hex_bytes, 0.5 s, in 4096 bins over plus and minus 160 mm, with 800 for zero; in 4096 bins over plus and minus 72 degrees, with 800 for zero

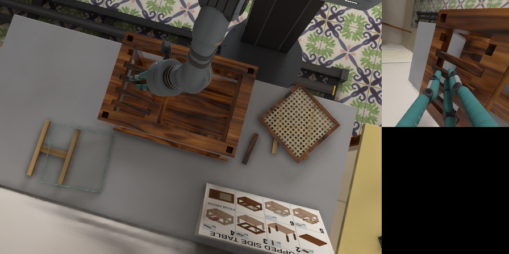R -167 1087 313, -59 78 18, 62 31 72, 21. Base. Camera 1350, 0 99 15, 100 0 0

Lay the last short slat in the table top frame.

8517D67898038007FDB79800800800
